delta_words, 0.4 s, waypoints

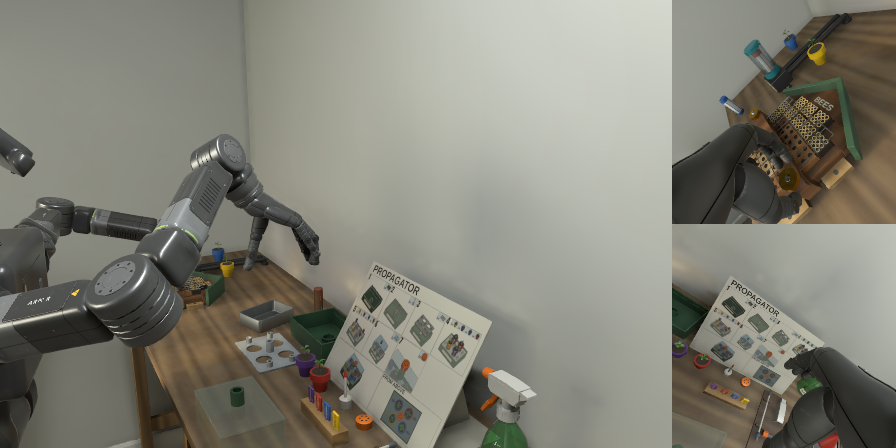R -107 330 1022, 0 100 0, 93 0 37, 96, tips 15 -12 123, 21 106 124, 4 106 125, -13 107 122, -28 104 102. L -502 628 1706, 1 100 0, 29 0 -96, 36, tips 15 -22 124, 23 -73 126, 6 -73 126, -10 -40 66, -22 -39 59. Base. Camera 713, 0 25 97, 100 1 0

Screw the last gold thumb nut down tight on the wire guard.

R right 1 away 1 tipaway 0t500500500 L right 1 down 1 near 1 ccw 46 close 12t500497500i500509500m500508500r500500499l500500500 B500500500
